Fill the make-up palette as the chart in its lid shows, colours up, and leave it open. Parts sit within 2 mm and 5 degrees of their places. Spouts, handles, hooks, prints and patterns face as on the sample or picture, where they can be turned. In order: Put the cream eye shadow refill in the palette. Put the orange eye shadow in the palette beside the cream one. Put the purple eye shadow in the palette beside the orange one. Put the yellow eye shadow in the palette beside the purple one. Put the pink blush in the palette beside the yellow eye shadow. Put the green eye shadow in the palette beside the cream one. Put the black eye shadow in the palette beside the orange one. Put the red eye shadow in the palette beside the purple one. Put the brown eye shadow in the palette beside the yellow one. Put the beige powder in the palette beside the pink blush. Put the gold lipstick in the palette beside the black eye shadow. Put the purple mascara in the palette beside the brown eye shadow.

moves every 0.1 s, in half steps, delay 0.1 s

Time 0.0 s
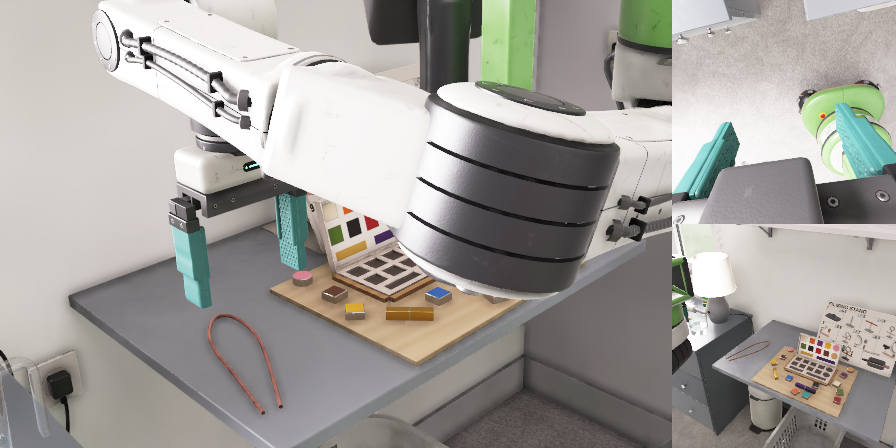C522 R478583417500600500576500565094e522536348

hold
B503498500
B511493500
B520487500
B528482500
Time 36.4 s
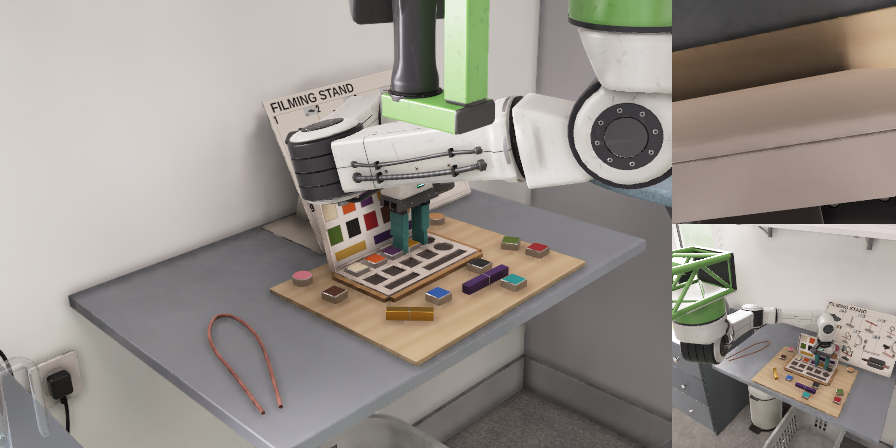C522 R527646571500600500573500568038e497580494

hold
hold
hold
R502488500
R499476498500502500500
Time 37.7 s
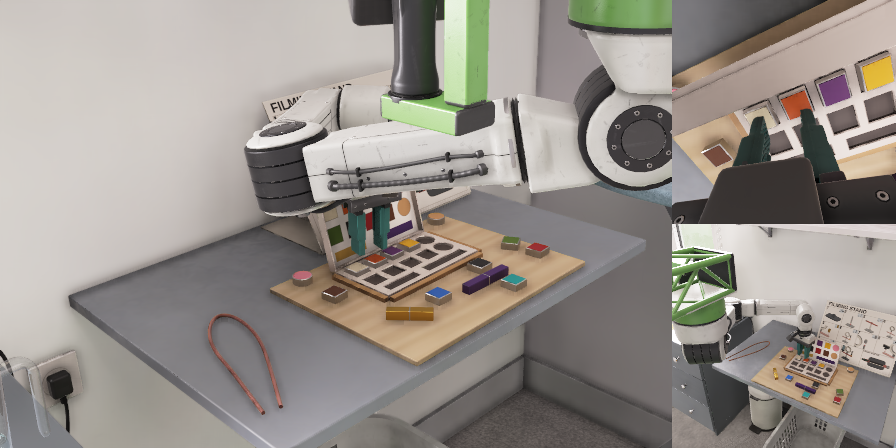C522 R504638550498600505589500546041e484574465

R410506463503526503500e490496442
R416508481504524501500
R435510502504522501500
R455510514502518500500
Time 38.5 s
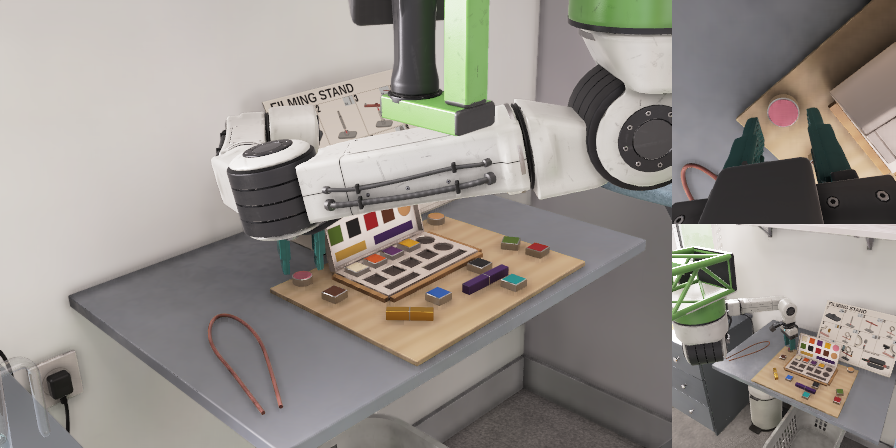C522 R481642545498600509598500522044e483575458

hold
hold
hold
R500510498
R502520499500500500492
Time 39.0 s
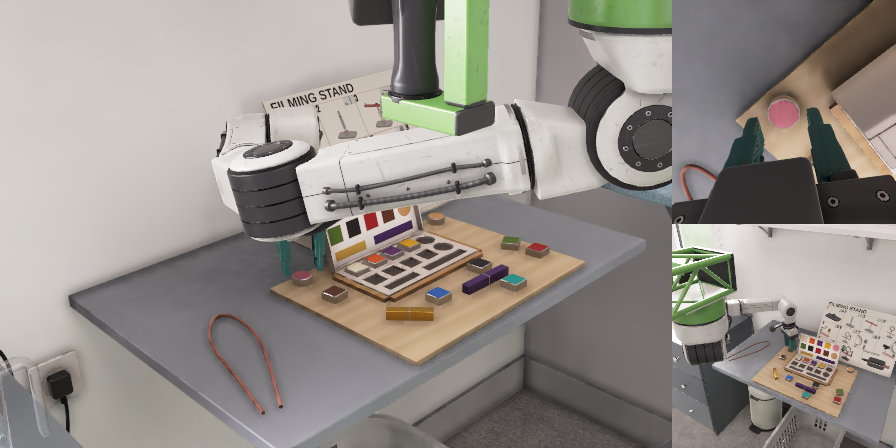C522 R481643545498600509598500522044e483576458

R502522499
R500516500
hold
hold
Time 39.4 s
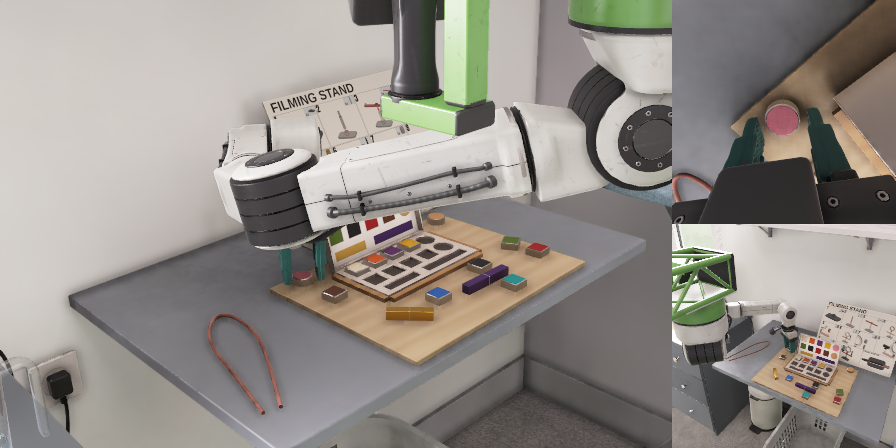C522 R482647545498600509598500522035e483578458

R500500500
R500500500500500500491
hold
hold
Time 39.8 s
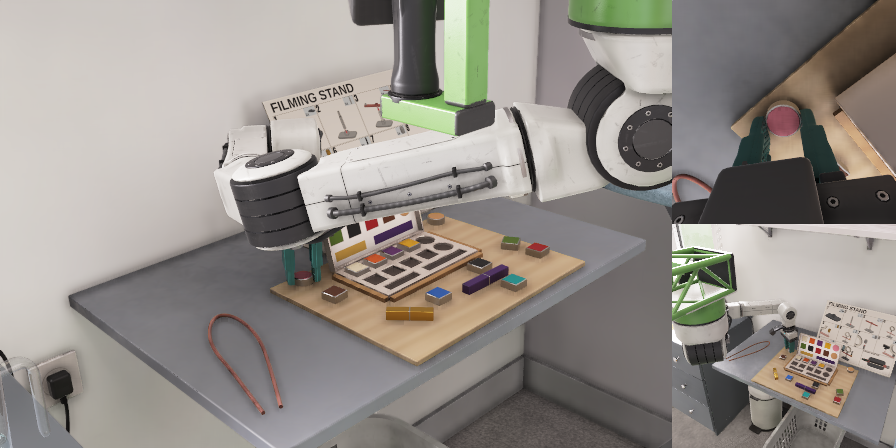C522 R482647545498600509598500522032e484578458

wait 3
R500488500
R503476497500498500500
R516468485500494500500e494478484
R535468476500490500500
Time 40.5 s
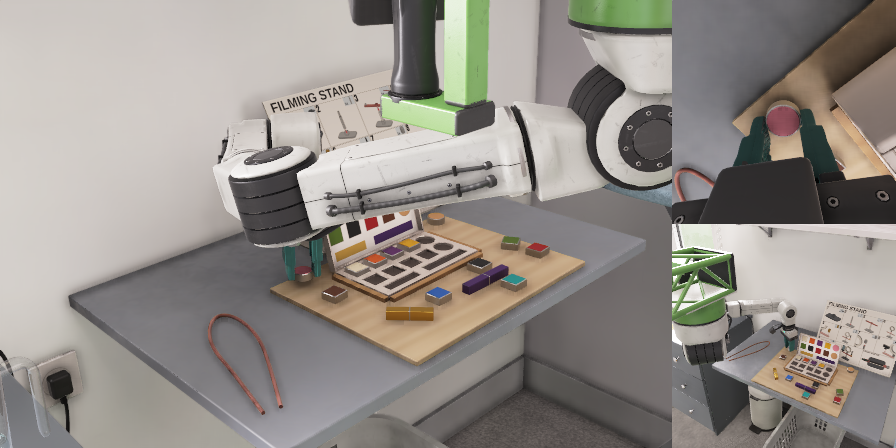C522 R483643544497600509597500524031e483576457

R561468486499484498500
R582472508499482498500
R590478529500482500500
R589484541500482500500e508492560
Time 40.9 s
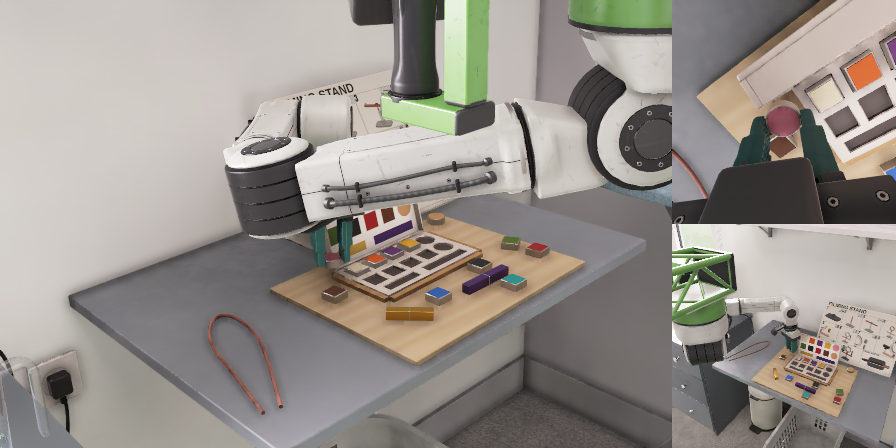C522 R498637545497600509593500536031e483574459

R585492548500480500500e513496571
R584494552500482500500e518500577
R582498558500482498500e523504580
R578500561500480498500e529502583
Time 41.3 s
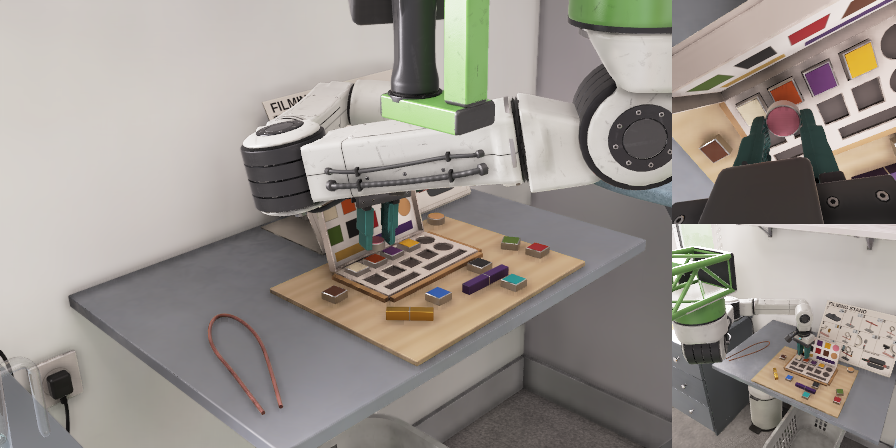C522 R514636554496600508588500547031e485574471

R575504562500480500500
R572508566500482500500
R562514565502482500500
R549518558502482500500
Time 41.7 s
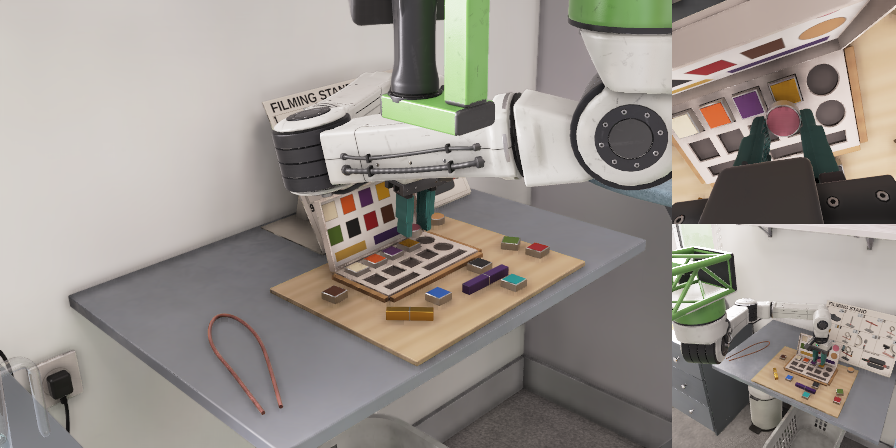C522 R531638569495600507580500560031e495576493

R528520546500484500500
R510522533500486500500
R502518517e511500515
R501510504e503498505
